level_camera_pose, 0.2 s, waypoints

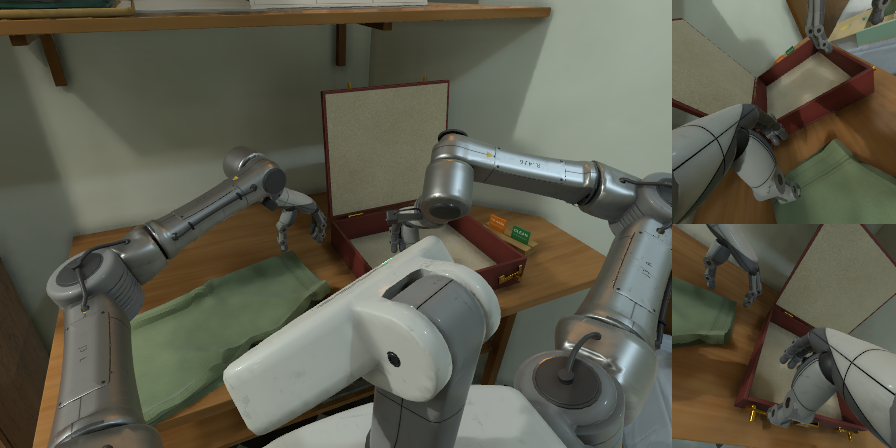R 146 506 702, 0 100 0, -16 0 99, 69, tips 12 9 134, 25 93 136, 7 94 136, -11 94 131. L -73 545 821, 0 100 0, -83 0 -55, 69, tips 12 -8 134, 25 -94 135, 6 -93 135, -11 -94 132. Base. Camera 659, 1 52 86, 100 -1 0
R537626426500600500484500599069t500500500i500500500m500500500r500500500 L482636455500600500417500445069t500500500i500500500m500500500r500500500 B500500500

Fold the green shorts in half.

Rm500499500 L482637455500600500417500445069t501500500
